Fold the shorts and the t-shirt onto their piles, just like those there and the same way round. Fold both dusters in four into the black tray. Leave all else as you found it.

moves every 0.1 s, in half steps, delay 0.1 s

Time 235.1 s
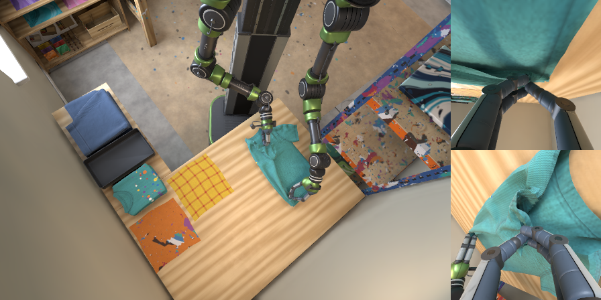C572 R576846368514582444494557582000t500497646i512500645m488508648e490785444 L605845297443572462556500417000t500507645i512496647m488497646e618784417

R520504511 L486502493
R515504509 L489502494
R510504507
hold
hold
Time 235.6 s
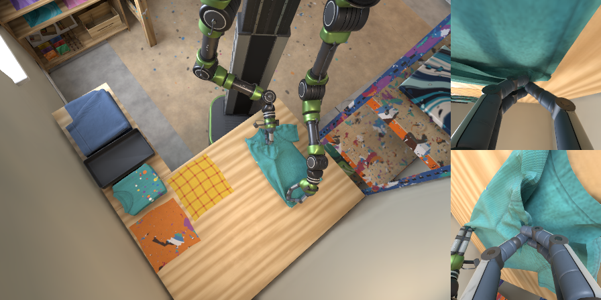C572 R580846370514582444494557582000t500497646i512500645m488508648e493786442 L602845296443572462556500417000t500507645i512496647m488497646e618784415

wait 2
Rt500527483m500475487 Lt500476486i500520489
Rt500517489i500493495m500483491 Lt500484491i500512493m500511493
Rt500497497i500509500m500500497 Lt500501498i500495498m500495499
Rt500485499i500514501m500512498 Lt500513500i500487499m500483500
Rt500482500i500516502m500514499 Lt500516501i500482500
Rt500482501i500516502m500514500 Lt500516502i500484501m500484501
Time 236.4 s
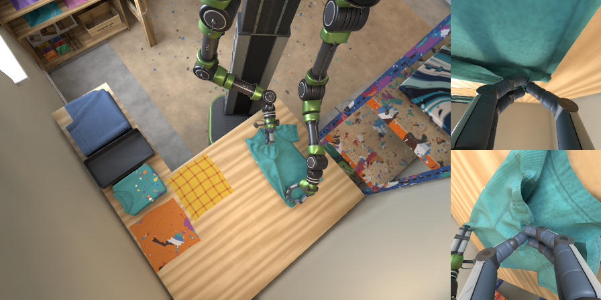C572 R580846370514582444494557582003t500490644i512508645m488512646e493786442 L602845296443572461556500417006t500512644i512490645m488489646e617784415

Rt500491501m500507501 Lt500507501i500491501m500492501
Rt500497500m500502500 Li500497501m500497501
Lt500499500
Rt500501500 Lt500498499i500502499m500502499
Lt500494498i500505498m500505498
Lt500493498i500506498m500507498
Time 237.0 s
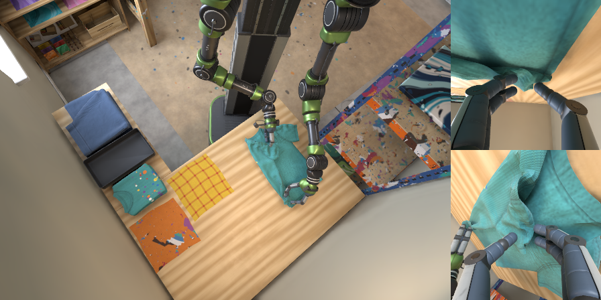C572 R580846370514582444494557582026t500478645i512521646m488521646e493786442 L602845296443572461556500417026t500522645i512479646m488479646e618784415

Lt500501501i500499501m500499501
Lm500497501
hold
hold
hold
hold
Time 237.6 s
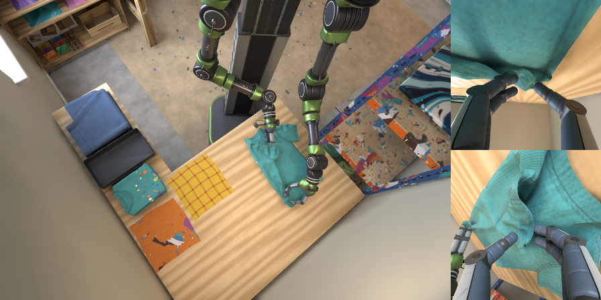C572 R580846370514582444494557582026t500478645i512521646m488521646e493786442 L602845296443572461556500417025t500522645i512479647m488479646e618784415

R497492503 L499492503501500497500
R496482506503500501500 L499482503502500495500
R494466511505500502500 L501468502505500491500
R491456515508500503500 L502458504508500488500
R490450517510500502500 L503452503510500487500
R490450517510500502500 L502452504510500487500
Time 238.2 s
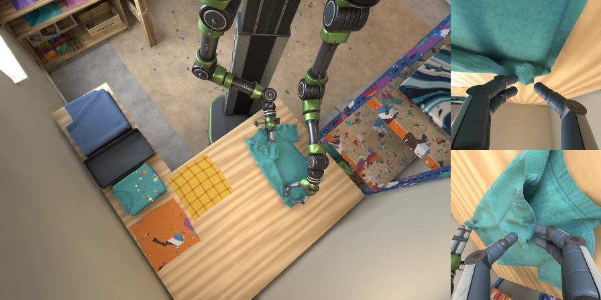C572 R579841371513583446493555583026t500478645i512521646m488521646e491786443 L602841296446576463556500417025t500522645i512479647m488479646e617784416

R491456515508500503500 L501458502508500488500
R494466511505500502500 L501466502507500490500
R495480509 L501480502
R498492505503500501500
hold
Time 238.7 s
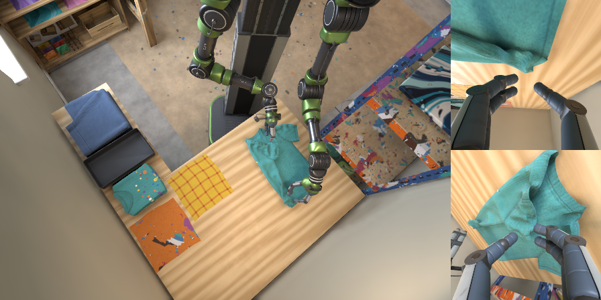C572 R578833374512586451493550586026t500478645i512521646m488521646e488785444 L603833296452582467556500417025t500522645i512479647m488479646e617784415

hold
hold
L492502497503500497500
L486502493505500491500
L474502485509500485500
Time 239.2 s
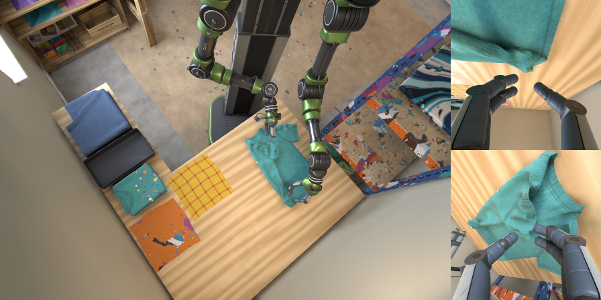C572 R578832374512587452492549587026t500478645i512521646m488521646e488785444 L603832296453582468556500417025t500522645i512479647m488479646e616784415

L467504480512500482500
L461508476516500477500
L460510474517500475500
L461512476518500472500
L463514475519500469500
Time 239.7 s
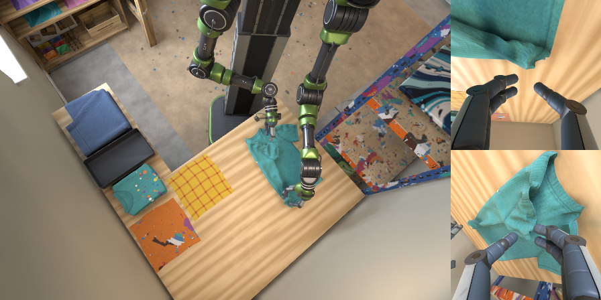C572 R578832374512587451492549587026t500478645i512521646m488521646e488785444 L596834291466591477556500417025t500522645i512479647m488479646e613781406

L466518478519500469500
L469522481520500471500
L475530487517500475500
L480534489513500481500
L486540493511500484500
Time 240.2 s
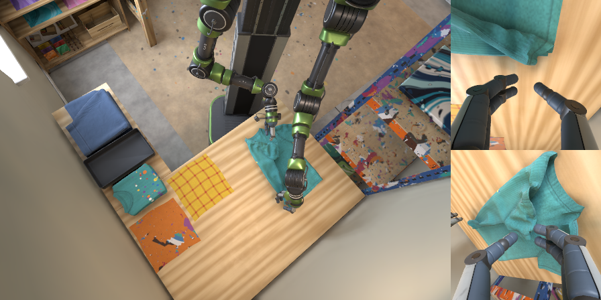C572 R578832374512587451492550587026t500478645i512521646m488521646e488785444 L590839287485598490556500417025t500522645i512479647m488479646e606774393

L489542494509500485500
L494538496509500485500
L501530502511500484500
L513518510508500488500
L524508520505500491500
